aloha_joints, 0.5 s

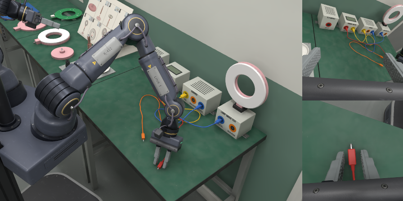R joints 4 65 -66 104 35 42 102, 241 -488 17, -42 -5 -91, -12 99 0, 28. L joints -4 -10 -18 138 68 41 84, 372 143 345, 58 -70 -41, -57 -72 40, 110. Torso joints 532. Base. Camera -419 -875 934, 65 43 -63, 57 -82 2
[-0.065, -0.182, -0.311, 2.408, 1.179, 0.711, 1.466, 1.00, 0.063, 1.142, -1.148, 1.811, 0.613, 0.732, 1.782, 0.25, 0.532, 0.000, 0.000, 0.000]

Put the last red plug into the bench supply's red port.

[-0.065, -0.182, -0.311, 2.408, 1.179, 0.711, 1.466, 1.00, 0.063, 1.142, -1.149, 1.811, 0.612, 0.733, 1.782, 0.00, 0.532, 0.000, 0.000, 0.000]
